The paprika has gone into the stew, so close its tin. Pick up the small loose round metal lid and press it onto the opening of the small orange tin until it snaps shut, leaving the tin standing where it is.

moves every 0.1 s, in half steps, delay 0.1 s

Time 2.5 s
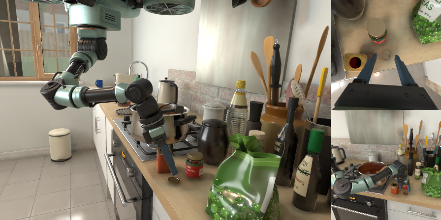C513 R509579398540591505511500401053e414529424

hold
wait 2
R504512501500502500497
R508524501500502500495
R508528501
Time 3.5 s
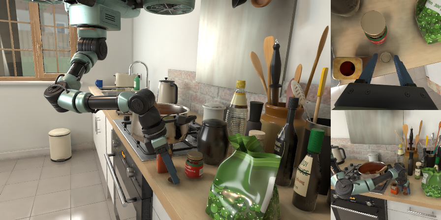C513 R511586398540591504510500401045e416531425

R500504500
hold
R498500500500500500460
R500500500500500500460
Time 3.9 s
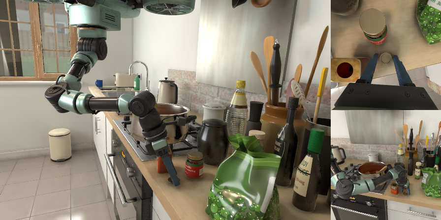C513 R511587398540591504510500401039e416531426

R500500500500500500490
R500500500500500500490
R500500500500500500490
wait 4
R500482498
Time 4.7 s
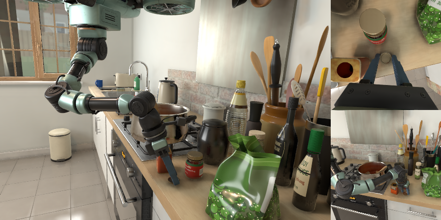C513 R511587398540591504510500401036e416531426

R499462496500498500500
R499448496500490500500
R496438497500482500500
R489430509500476500500
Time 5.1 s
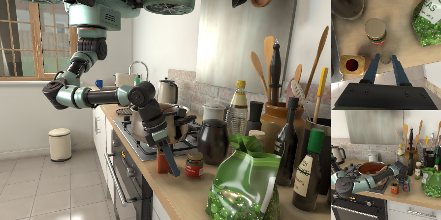C513 R511576398540591507518500402036e416526422

R482432528500470500500
R477448549500468500500
R475466567500468500500e481502503
R477484565502472500500
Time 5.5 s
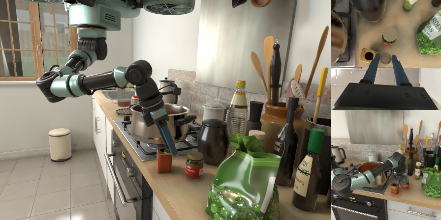C513 R506564408538591515540499408036e412523421

R484498556502478500500
R488510541502486500500
R492514525
R497508510500498500500
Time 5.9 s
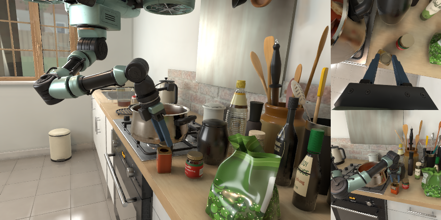C513 R503565417536591520550500413036e409525423

R500502502
hold
hold
R502508500
R502516500
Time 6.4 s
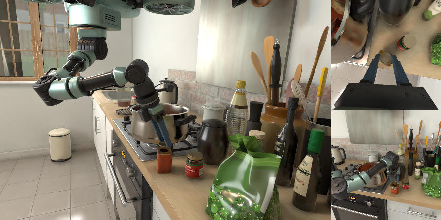C513 R503566417535591520550500413036e409525423

R500516500
R500512500
R500510500
R500510500
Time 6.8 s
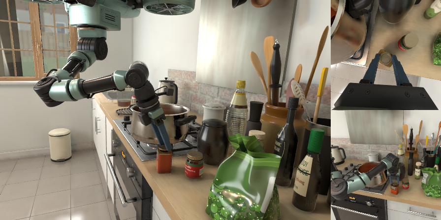C513 R503569417536591520550500413036e409527424

R500510500
R500510500
R500512500
R500516500
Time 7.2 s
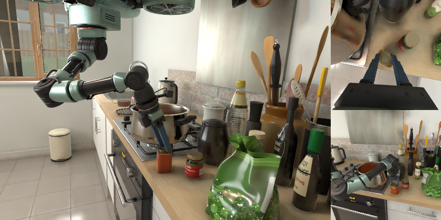C513 R503570417536591520550499413036e409527424

R500518500
hold
R500512500
R502504500
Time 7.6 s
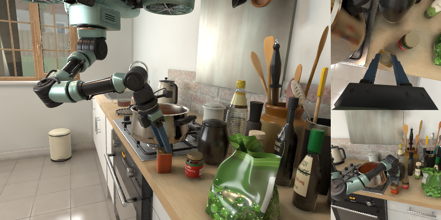C513 R503570417537591520550499413036e409527424

R502500500
R500496500
hold
hold
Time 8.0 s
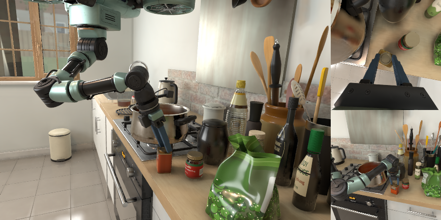C513 R503570417535591520550500413036e409527424

hold
R500502500
R500504500500500500511
R500504500
hold
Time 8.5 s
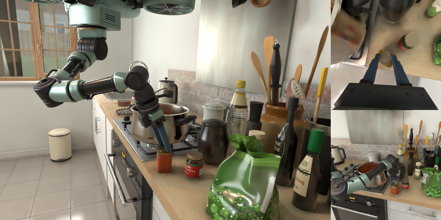C513 R503570417535591520550500413047e409527424

hold
R500498500500500500503
R497490495
R490476486500500500512
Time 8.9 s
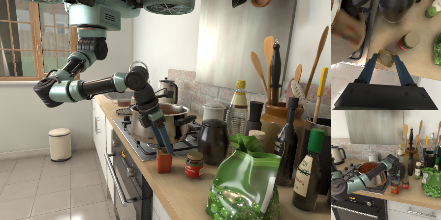C513 R503570417535591520550500413050e409526423

R481460475
R474448468500500500517
R469440459
R466436453500500500504e490468486
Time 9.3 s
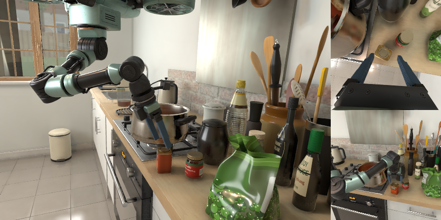C513 R498560411535591520550499413080e406520421

R469444459
R476460470
R488478484
R497494495
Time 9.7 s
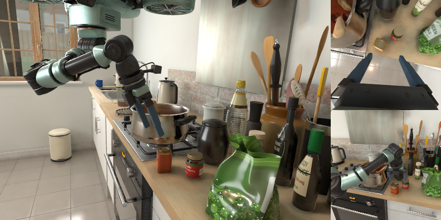C513 R492549403536591520550499413080e404515419

hold
hold
hold
hold
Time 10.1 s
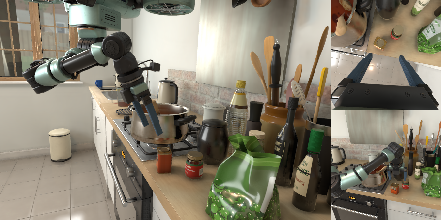C513 R492549403536591520550500413080e404515419

hold
hold
hold
hold
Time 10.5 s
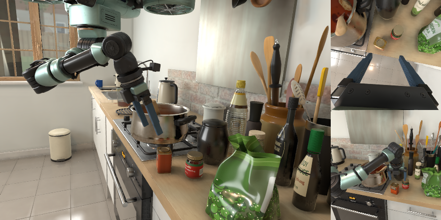C513 R492549403536591520550500413080e404515419

done
